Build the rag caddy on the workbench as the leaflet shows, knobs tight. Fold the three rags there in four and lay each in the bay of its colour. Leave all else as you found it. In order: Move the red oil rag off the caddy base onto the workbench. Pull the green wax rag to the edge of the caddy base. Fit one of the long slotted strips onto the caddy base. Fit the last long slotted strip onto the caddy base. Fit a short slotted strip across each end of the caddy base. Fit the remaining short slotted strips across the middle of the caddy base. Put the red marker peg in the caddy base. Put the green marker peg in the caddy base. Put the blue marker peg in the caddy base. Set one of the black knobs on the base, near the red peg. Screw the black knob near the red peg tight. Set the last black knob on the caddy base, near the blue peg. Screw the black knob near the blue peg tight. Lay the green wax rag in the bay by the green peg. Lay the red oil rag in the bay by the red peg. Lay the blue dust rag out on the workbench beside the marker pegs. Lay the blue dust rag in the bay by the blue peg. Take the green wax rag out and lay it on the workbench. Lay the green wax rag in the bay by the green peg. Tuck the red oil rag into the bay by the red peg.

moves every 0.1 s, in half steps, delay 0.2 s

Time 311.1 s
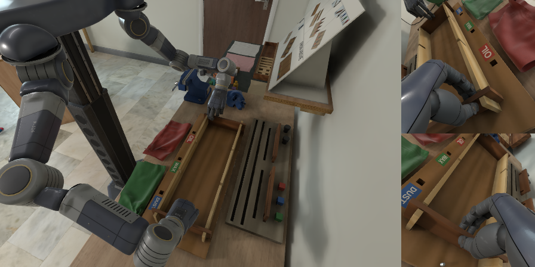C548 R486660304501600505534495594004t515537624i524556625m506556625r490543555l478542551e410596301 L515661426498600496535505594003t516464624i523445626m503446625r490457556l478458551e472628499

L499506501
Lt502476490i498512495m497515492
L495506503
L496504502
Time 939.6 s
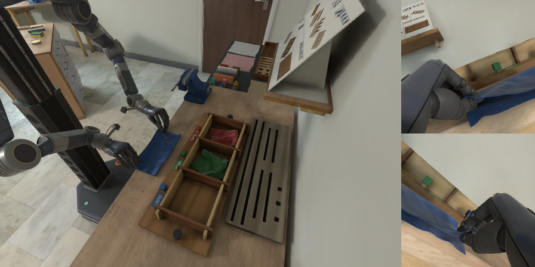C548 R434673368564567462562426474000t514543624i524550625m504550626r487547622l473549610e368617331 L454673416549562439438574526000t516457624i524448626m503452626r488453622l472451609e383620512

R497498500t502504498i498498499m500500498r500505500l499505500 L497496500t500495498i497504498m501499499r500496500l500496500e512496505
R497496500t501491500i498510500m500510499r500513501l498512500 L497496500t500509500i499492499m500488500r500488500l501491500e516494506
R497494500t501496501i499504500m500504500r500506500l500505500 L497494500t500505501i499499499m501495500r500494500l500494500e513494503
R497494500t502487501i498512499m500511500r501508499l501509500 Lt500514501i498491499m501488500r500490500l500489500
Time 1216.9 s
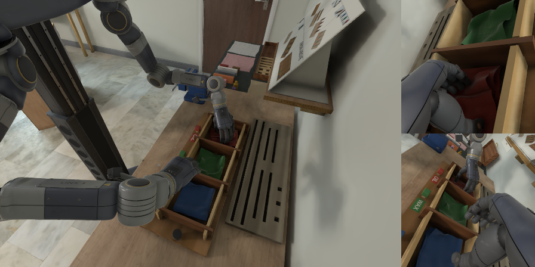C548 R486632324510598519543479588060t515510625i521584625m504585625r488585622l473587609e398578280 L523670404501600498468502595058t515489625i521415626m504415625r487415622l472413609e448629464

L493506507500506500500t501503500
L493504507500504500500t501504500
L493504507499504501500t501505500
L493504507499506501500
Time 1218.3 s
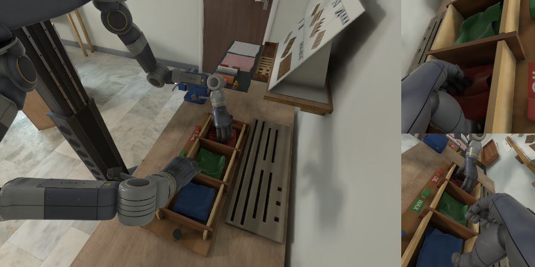C548 R486632324510598519543479588060t515510625i521584625m504585625r488585622l473587609e398578280 L521670406500600499475501597060t515491624i521415626m504416625r487415622l472413609e448629465

L499466501t500499500r500502500l500503500
L497464500t500493500i500502500m500501500r500505500l500506500
L497464500t500498500i500500499m500499500r500499500l500499500
L497466497499500501500i500499500l501498500
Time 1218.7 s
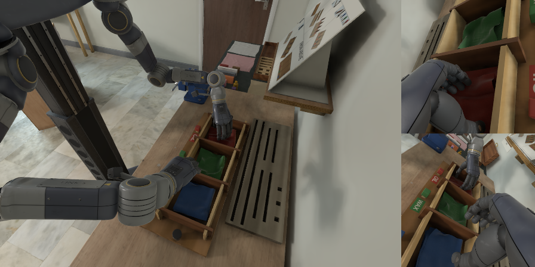C548 R486631324510598519543479588060t515510625i521584625m504585625r488585622l473587609e398578280 L521664406501600498476502597062t515493624i521415626m504416625r487416622l472415609e450628466

L498466496t500503500i500498500m500498500r500496500
L497466495500498500500l500498500
L498466493499498499500i500499500m500499500r500498500l500499500
L498466493499498499500m500499500l500498500
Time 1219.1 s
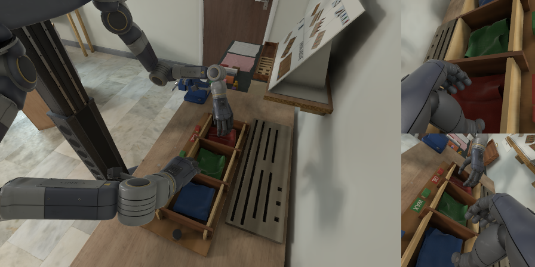C548 R486631324510598519543479588060t515510625i521584625m504585625r488585622l473587609e398578280 L521657405500600498476502597062t515492624i521415625m504415625r487414622l473414609e452627466

L497466492t500501500i500499500m500499500
L497466492499498501500i500499500m500499500l500498500
L497468495499498501500t500501500m500499500r501499500
L498474496499498499500t500501500
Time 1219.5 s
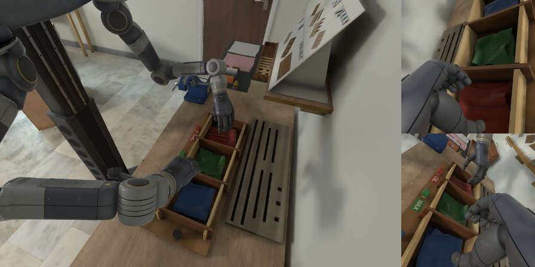C548 R486631324510598519543479588060t515510625i521584625m504585625r488585622l473587609e398578280 L520649403501600497474503597064t515493624i521414625m504414625r487413622l473411609e454626466

L497482497499498499500r500499500
L497490500
hold
L499500501
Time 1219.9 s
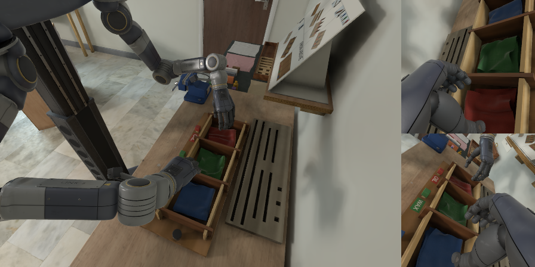C548 R486632324510598519543479588060t515510625i521584625m504585625r488585622l473587609e398578280 L520645402501600496473504596065t515493624i521413625m504413625r488412622l473410609e456625466

hold
Rt500498500i500502500m500501500r500502500l500502500 Lt500502500i500498500m500498500r500499500l500499500
R496498502 L496496502
R493496502t500496500i500504500m500504500r500504500l500503500 L493490505t500504500i500496500m500496500r500497500l500497499
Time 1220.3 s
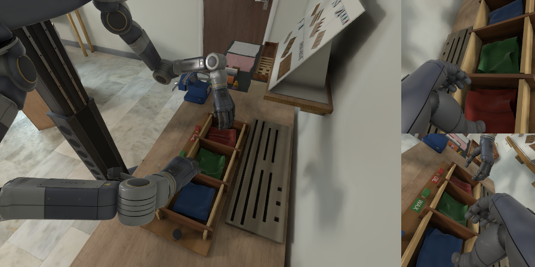C548 R486631324510598519543479588060t515510625i521584625m504585625r488585622l473587609e398578280 L520645402501600496473504596065t515493624i521413625m504413625r487412622l473410609e456625466

R490492502500502500500 L492486506500498500500
R490492502500504500500t500496500i500504500m500504500r500504500l500503499 L490484505499498499500t500504500i500496500m500496500r500496500l500495498
R489492501500504500500t500496500i500504500m500503500r500504500l500503499 L490484505499498499500r500497500
R487492502500504500500t500496500i500504500m500503500r500504500l500503499 L489484506497498500500t500504500i500496500m500496500r500496500l500496498
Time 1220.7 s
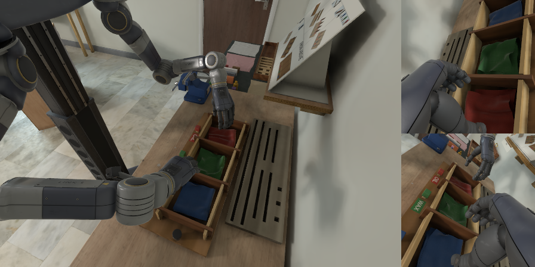C548 R485631324510598519544479587068t515506625i521588625m504589625r488589622l472590609e396577280 L519643402501600496472504596073t515497624i521409626m504409625r487409622l473408608e455626466

R490492502t500495500i500504500m500504500r500504500l500503499 L491484508499498501500r500497500
R490492502500502500500t500496500i500504500m500504500r500504500l500503499 L492484506500498500500t500504500i500496500m500496500r500496500l499495498
R490490502500504500500t500495500i500504500m500505500r500504500l500504498 L492484506499496499500t500503500m500497500r500496500
R489492501500504500500t500496500i500504500m500504500r500504500l500504498 L489484506t500504500i500496500m500496500r500496500l499494497
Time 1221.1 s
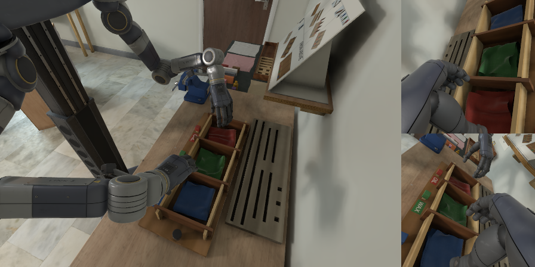C548 R483629324510598518546479586078t515500625i521593625m504593625r488594622l472594607e393576279 L517639403501600495471505595082t515502624i521404626m504405625r487404622l473406607e454626467

R487492502500504500500t500496500i500504500m500504500r500504500l500504498 L489484506500498500500t500503500m500497500r500497500
R489492503t500496500i500504500m500504500r500504500l499505498 L489484506500498500500t500504500i500497500m500496500r500496500l500496498
R489492503500502500500t500496500i500504500m500505500r500504500l499505497 L492482506499498499500i500497500m500497500
R490492502500504500500t500497499i500503499m500504500r500504499l500505498 L490484505497498500500t500503499i500497499m500496500r500496500l499495497
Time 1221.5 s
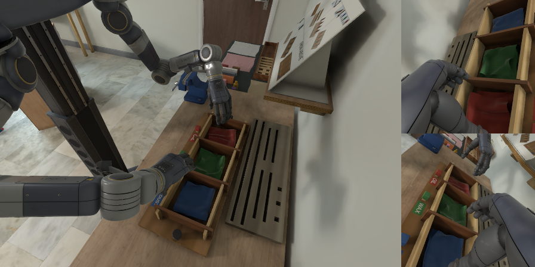C548 R481627324511598518549479585089t515495625i521599625m504598625r487599622l473597606e390575279 L516636404502600494469506595092t515507624i521399626m504400625r487400622l473402606e454626467

R490492502500504500500t501497499i500503499m500504500r500504499l500504498 L489484506t500503499i500498499m500496500r500497500
R489492501500504500500t501497499i500503499m500504500r500504500l500503498 L489484506500498500500t500503499i500496499m500496500r500497500l500497498
R490494502 L493486505m500498500
R493494502 L495492503500498500500
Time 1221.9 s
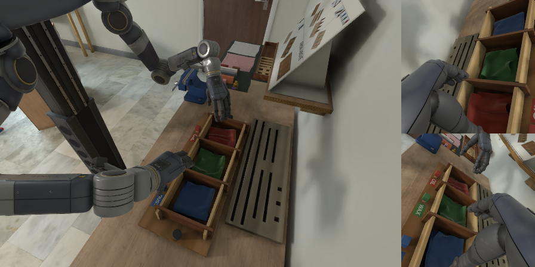C548 R479626325511598518551479584096t515490624i521601626m504604625r487605621l472604603e387574279 L514632405502600493467507594096t515511623i521399626m504395625r487395622l472399604e453626467

hold
L497498503
hold
hold
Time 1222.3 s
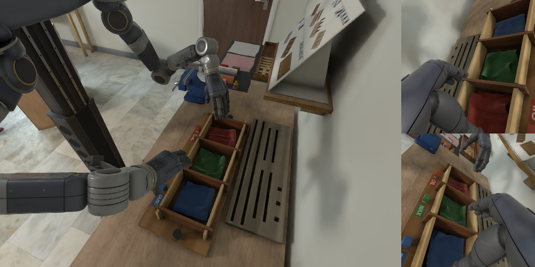C548 R478625324511598518552479583096t515488623i521606624m504606625r487607622l473601604e386574279 L513631406502600493466507594096t515512623i521396625m504394625r487393622l473398604e453626467

hold
hold
R497500503
R499500504
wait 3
B499500500
B491500500
